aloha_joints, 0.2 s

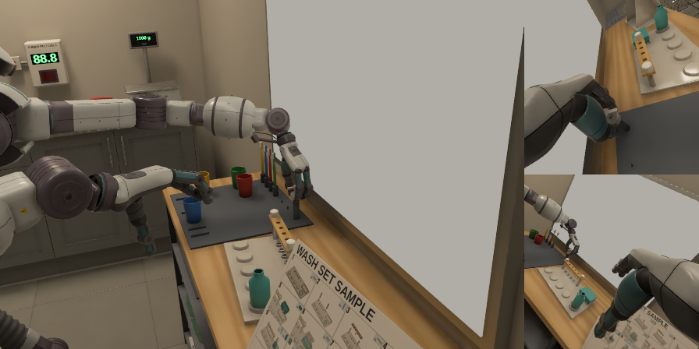R joints 117 102 -82 132 99 -30 -4, 568 -373 349, 39 25 -88, 75 46 47, 119, tips 21 -14 152, 30 130 154, 6 130 154. L joints 109 33 -88 51 117 -61 -59, 945 236 104, 1 1 -100, -40 92 0, 27, tips 22 -33 153, 34 -81 155, 9 -80 155. Torso joints 434. Base. Camera 613 -1239 762, 14 92 -36, 98 -17 -5
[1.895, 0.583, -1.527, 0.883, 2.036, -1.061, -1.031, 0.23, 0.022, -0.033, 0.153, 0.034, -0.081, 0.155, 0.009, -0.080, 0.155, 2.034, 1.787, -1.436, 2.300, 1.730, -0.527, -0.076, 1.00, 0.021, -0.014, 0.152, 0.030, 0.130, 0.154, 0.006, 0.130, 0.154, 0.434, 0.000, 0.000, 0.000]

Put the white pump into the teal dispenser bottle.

[1.932, 0.593, -1.540, 0.902, 2.044, -1.081, -1.006, 0.10, 0.023, -0.045, 0.150, 0.033, -0.075, 0.153, 0.009, -0.074, 0.152, 2.032, 1.788, -1.440, 2.300, 1.728, -0.524, -0.077, 1.00, 0.021, -0.014, 0.152, 0.030, 0.130, 0.154, 0.006, 0.130, 0.155, 0.435, 0.000, 0.000, 0.000]
